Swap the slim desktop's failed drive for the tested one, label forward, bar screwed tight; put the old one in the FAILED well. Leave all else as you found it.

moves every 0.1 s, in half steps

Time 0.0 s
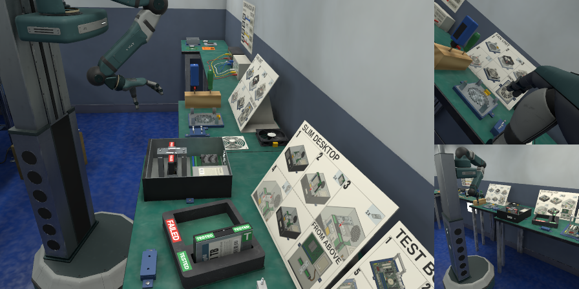C528 R430629590541588524581453536096t515488623i521606624m504606625e442533591

hold
R500504500
R500518500e500518500
R500536500e500536500
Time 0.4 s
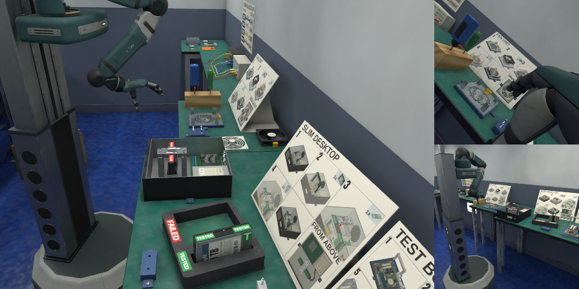C528 R430631590541588524581453536096t515488623i521606624m504606625e442534591

R500550500e500550500
R500556500e498554499
R500550500e498548499
R500540500e500540500
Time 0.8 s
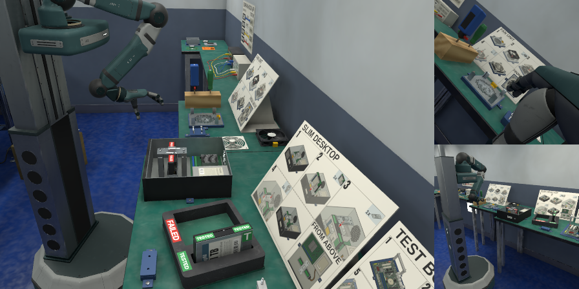C528 R430642590541588524581453536096t515488623i521606624m504606625e442544591

R500538500e500540500
R500540500e502540501
R500530500e502534501
hold
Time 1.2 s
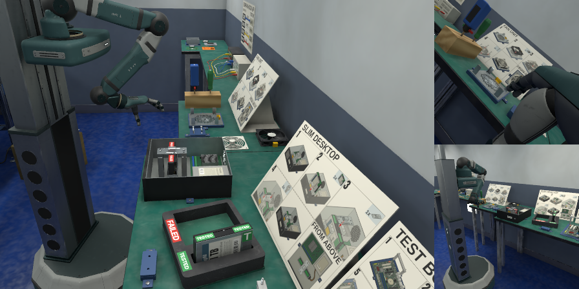C528 R430649590541588524581453536096t515488623i521606624m504606625e442552591

R500502500
hold
hold
hold
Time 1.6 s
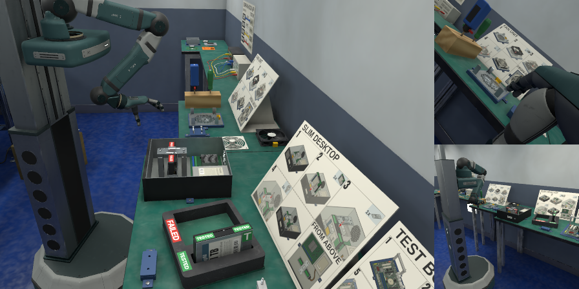C528 R430649590541588524581453536096t515488623i521606624m504606625e442552591

R518484509499500502500t500505501i500495501m500494500
R538466518t500512501i500488501m500488500
R563450530498500504500i500486501m500488500
R578442537497500505500t500513500i500489500m500488500
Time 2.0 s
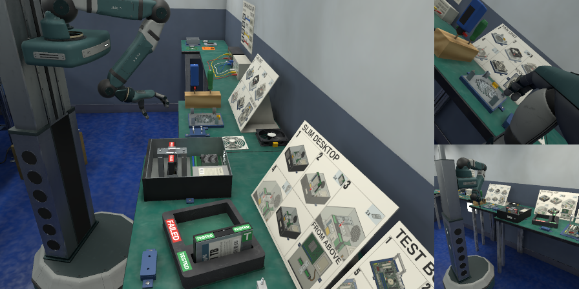C528 R439641594539589523582455536080t515499624i521593626m504595625e444540592

R583434539496500505500t500512500i500489500m500488500
R579428539496500505500t500505500i500498500m500499500
R573424541497498505500t501518499i500488499m500494499
R568422548497496505500t500505500i500498500m500498500
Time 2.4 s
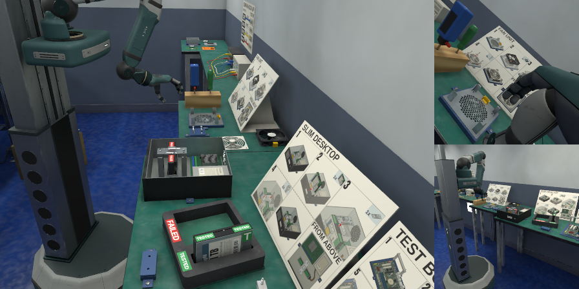C528 R454627602536591521583459538057t516513624i521583625m504587625e442511591

R558426560495492506500t501520498i500487499m500491499
R546432575495488506500t499495500i500502500m500497500
R528446591495482506500
R508460601495480506500
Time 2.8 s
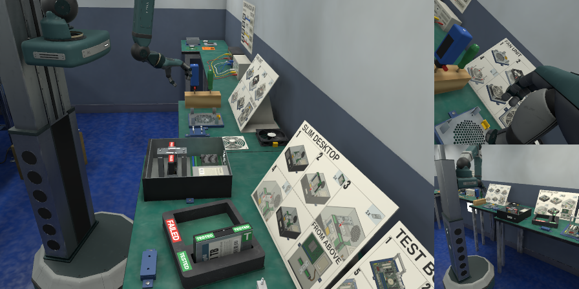C528 R463615618530593521580464548054t515513624i521582625m504583625e430489592

R482474604495476506500
R458484599496474505500
R437488592496472505500
R424488586496472505500
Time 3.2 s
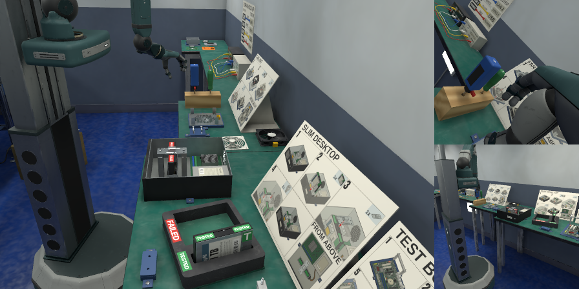C528 R454611638522595522571469563057t514511624i521583625m504583625e420483599

R416488580495472506500
R410488573495472506500
R405488566495472506500
R401488560495472506500
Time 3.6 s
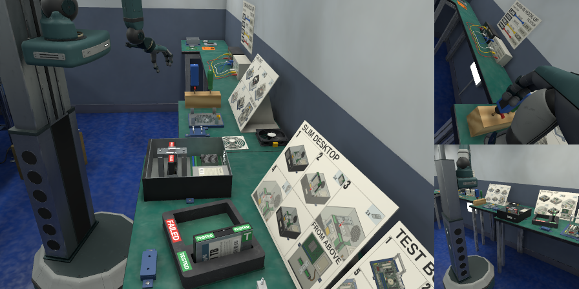C528 R436609652515597521559474577057t515511624i521583625m504583625e408479606

R401488560493472506500
R404488563493472506500
R411488575491472505500
R421486587491474505500
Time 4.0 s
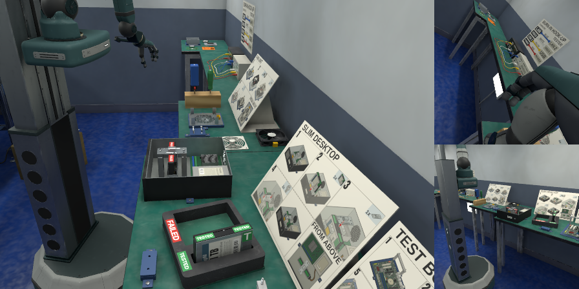C528 R418607665508598517543481588057t514511624i521583625m504583625e396475610

R428488592491476505500
R428488592494478504500
R426488591494478504500
R424488590492478503500
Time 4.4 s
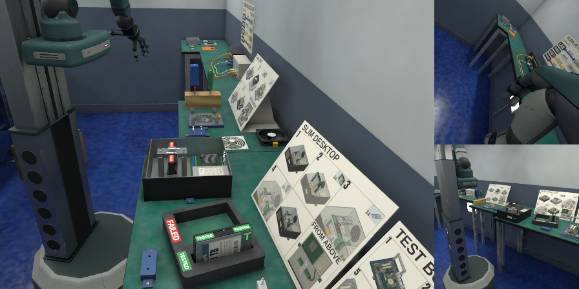C528 R404604683504599512529487595057t514511624i521583625m504583625e387475614

R421488589492480503500
R421488584493480501500
R425488580493482501500
R431490571493484501500
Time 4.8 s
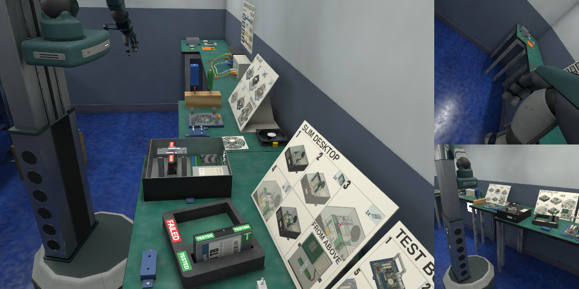C528 R389602700501600507516493598057t514511624i521583625m504583625e380478618

R446492554497488501500
R463494536497492501500
R481496517
hold
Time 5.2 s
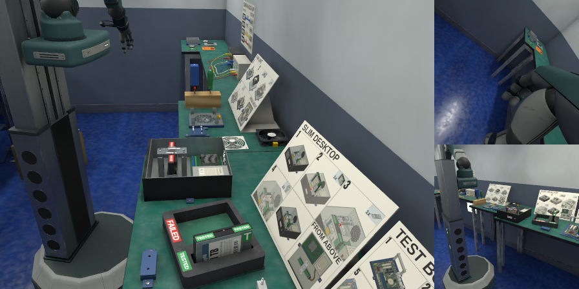C528 R382601707501600504512496599057t514511624i521583625m504583625e376481621

hold
R498500499
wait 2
B500500498
B500500491
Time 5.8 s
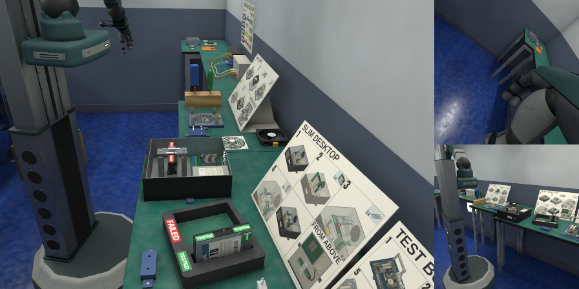C528 R383601707501600505512495599057t514511624i521583625m504583625e376481621

B500500481
B500500470
R503500499 B500500461
B500500452
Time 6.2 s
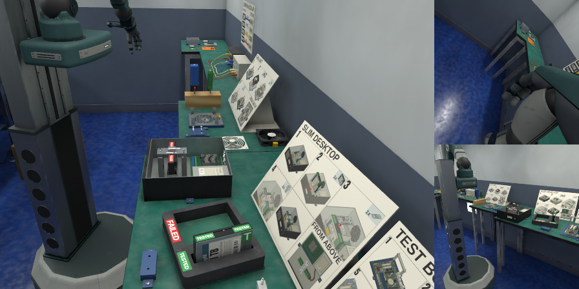C528 R396601703501600505521495598057t514511624i521583625m504583625e381481619

B500500444
R501498498 B500500436
B500500429
R502500499 B500500424
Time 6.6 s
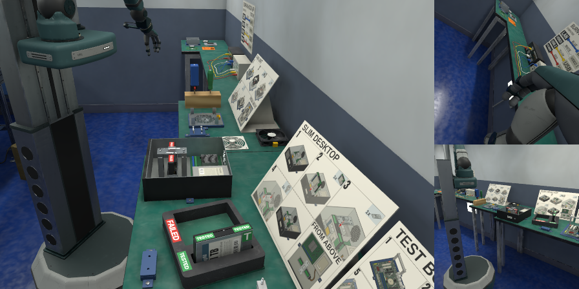C528 R419601695502600504536495593057t514511624i521583625m504583625e391481613

R502500498 B500500419
B500500416
B500500414
B500500414
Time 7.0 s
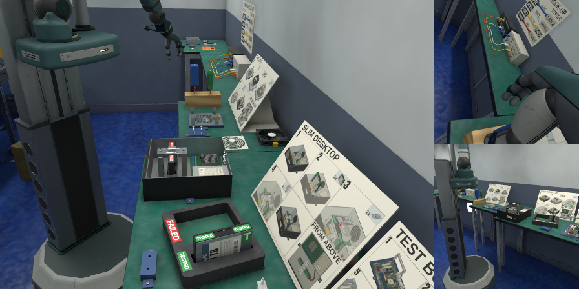C528 R453601672503600504559495580057t514511624i521583625m504583625e403481603

B500500414
B500500415
B500500419
B500500424
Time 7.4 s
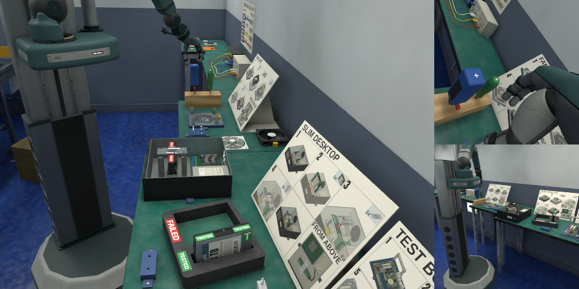C528 R477601646504600503577495564057t514511624i521583625m504583625e413481590

B500500429
B500500435
B500500442
R498500501 B500500450
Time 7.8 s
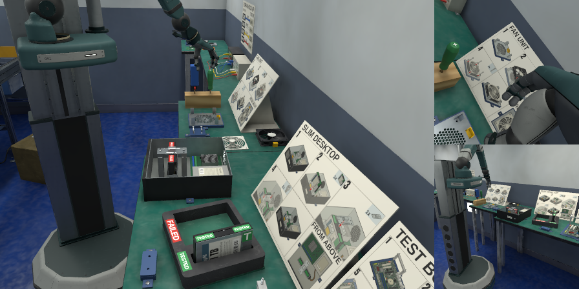C528 R491601622504600502587495550057t514511624i521583625m504583625e418481578

B500500459
B500500469
B500500480
B500500490
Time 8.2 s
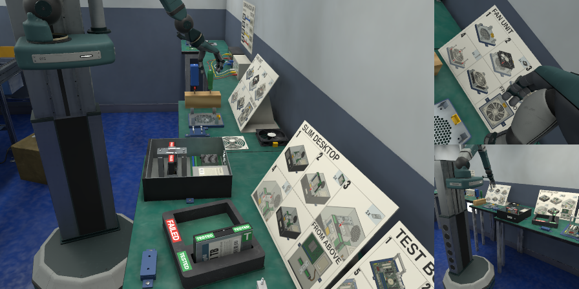C528 R496601611504600502590495542057t514511624i521583625m504583625e420481572

R499500503 B496500497
B487500497
B475500495
B464500492
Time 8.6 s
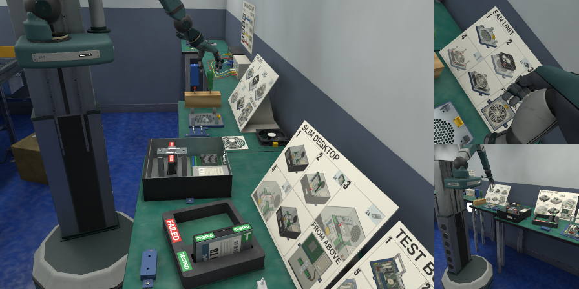C528 R494601616504600502591495541057t514511624i521583625m504583625e418481575

B453500490
B444501488
B437501486
B433501486
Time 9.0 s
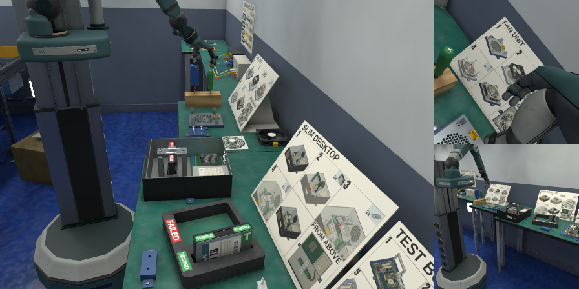C528 R487601633504600502592495538057t514511624i521583625m504583625e411481593

B430501486
B430501485
B432501486
B436501487
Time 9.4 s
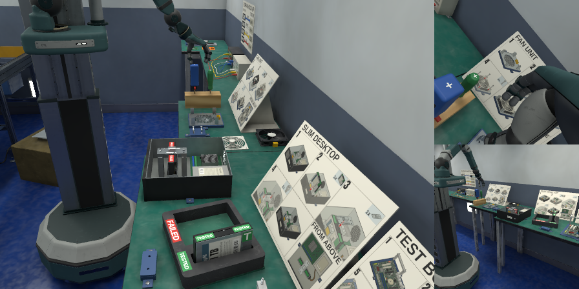C528 R480601653505600502594495534057t514511624i521583625m504583625e402481617

B443501488
B451500490
B461500492
B473500494
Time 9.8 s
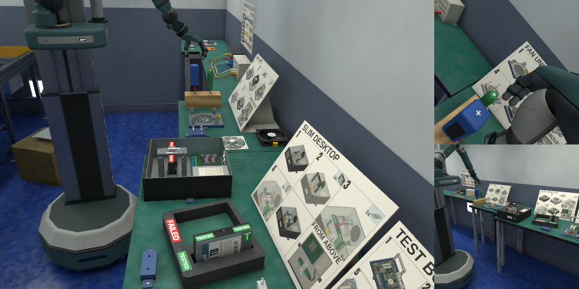C528 R476601668505600501595495532057t514511624i521583625m504583625e396481635

B485500496
hold
hold
hold
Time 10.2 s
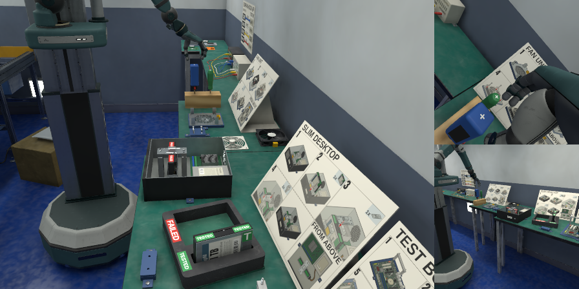C528 R476601669505600502595495531057t514511624i521583625m504583625e396481638

hold
hold
E506500
E523499
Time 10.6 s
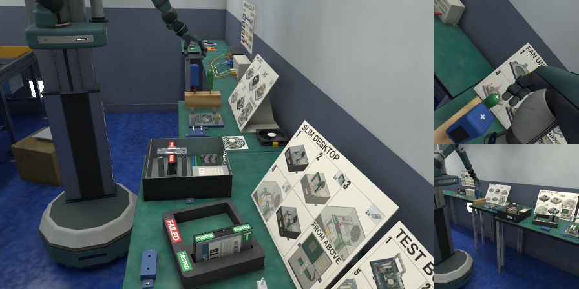C528 R476601669505600501595495531057t514511624i521583625m504583625e396481638

E550498
E582497
E612496
E638495
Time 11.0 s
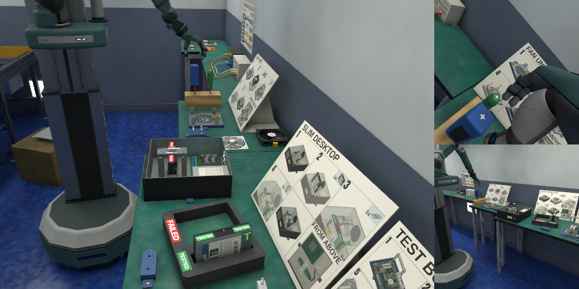C528 R476601669505600501595495531057t514511624i521583625m504583625e396481638

E657494
E668494
E671494
E666494
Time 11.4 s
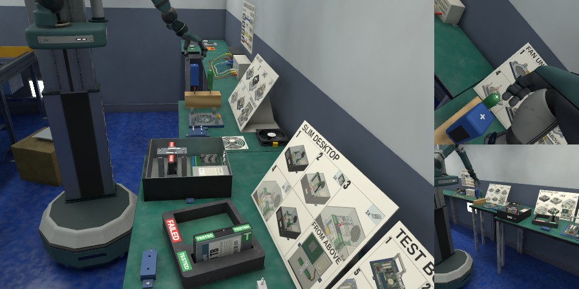C528 R476601669505600501595495531057t514511624i521583625m504583625e396481638

E652495
E631496
E603497
E570497
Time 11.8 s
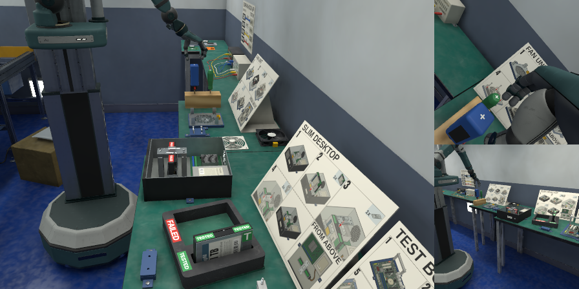C528 R476601669505600501595495531057t514511624i521583625m504583625e396481638

hold
hold
hold
hold
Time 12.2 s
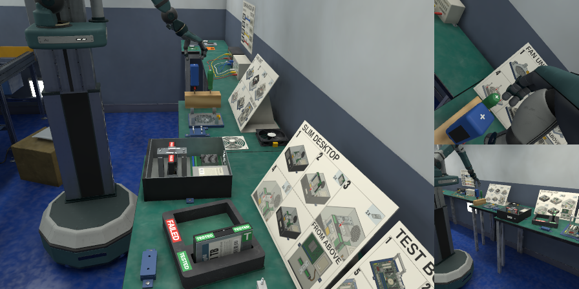C528 R476601669505600501595495531057t514511624i521583625m504583625e396481638

hold
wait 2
R497518509500498500500
R494540519500496500500
R495566521
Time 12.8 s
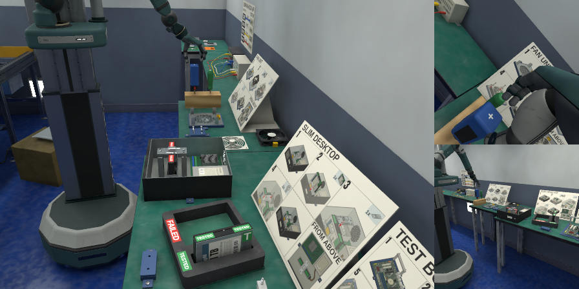C528 R475607671504600501594495533057t514511624i521583625m504583625e397483640

R499582516502498499500
R500590507
R502582503
R501564502
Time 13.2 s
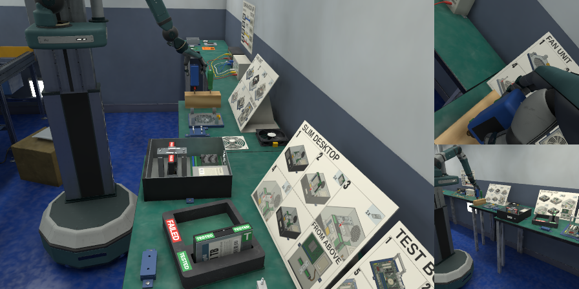C528 R475624673505600502594495533057t514511624i521583625m504583625e404496643

R500546500
R500530500
R502520499
hold
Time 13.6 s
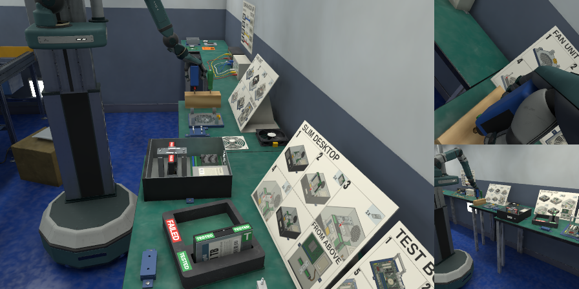C528 R476629673505600502594495533057t514511624i521583625m504583625e406502644

hold
R497502499t501500500
hold
Rt501501500m500495500
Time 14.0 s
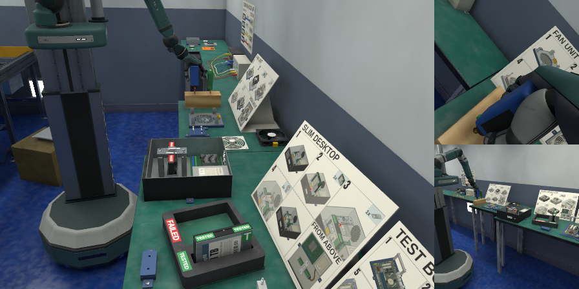C528 R476630673505600502594495533057t515511624i521583625m504583625e406502644

hold
hold
Rm500496500
Rm500496500
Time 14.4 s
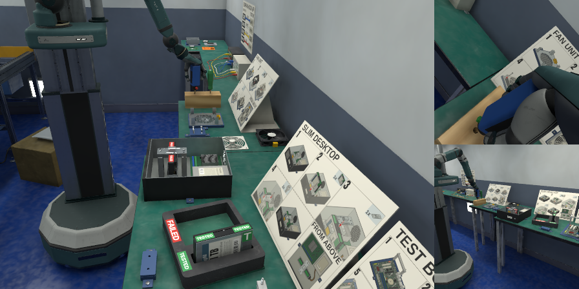C528 R476630673505600502594495534053t515511624i521583625m504577625e406502644

R499502498500500500500m500496500
Rm500496500
Rt500502500i500499500m500501500
Rt501517498i500489499m500496499
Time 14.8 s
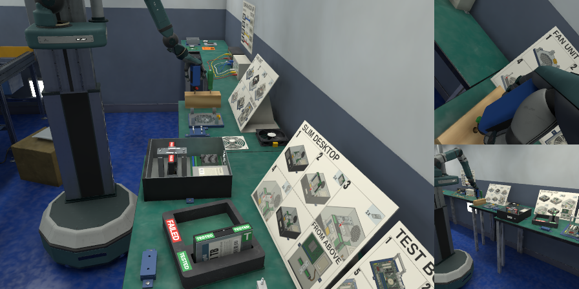C528 R476630673505600502594494534051t516512624i521582625m504575625e406502644

Rt502533493i499479497m500491497
R498498501t503541487i499473494m500486496
R500486500500500500500t503536488i499482496m500486496
R501468502t504539485i500479494m500481494
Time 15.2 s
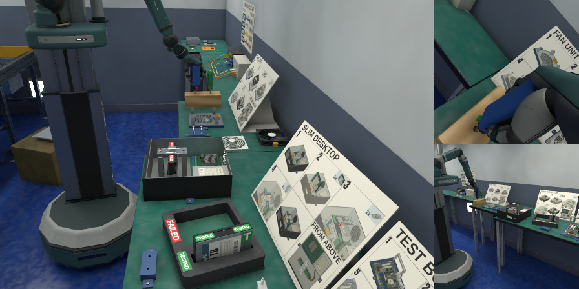C528 R475629673504600501594495534037t516521624i520572624m504574625e406501644

R501432502t504540485m501480494
R500404500t503540485
R494386492
R486390480500502500500
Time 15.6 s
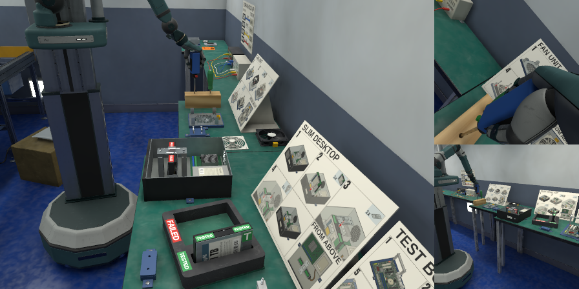C528 R475610672505600501594495534036t517521624i521571624m504573625e400489642

R472414452500506500500
R457440423500512500500
R451460405499514503500
R455470400498514504500
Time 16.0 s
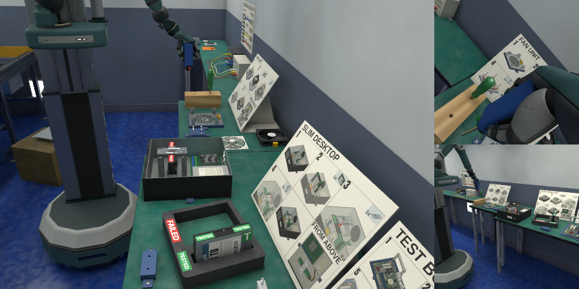C528 R467599657505600501596495526036t517521624i521571624m505573625e392475634

R466482395494514509500
R479492388492514513500
R496504384488512518500
R506512382488508521500
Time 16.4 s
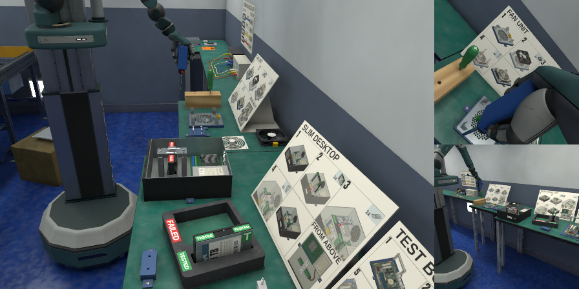C528 R462598638497600496598504518036t517521624i521571624m505573625e389471625

R512516383487506523500
R513518384490506524500
R512518383491506523500
R509518382493506525500
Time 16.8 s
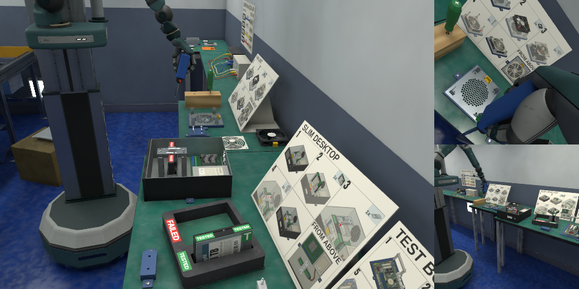C528 R464602615480597489597521512036t517521624i521571624m505573625e393475615

R509518382494504523500
R507520383497504524500
R504520383497504524500
R502520382500504524500
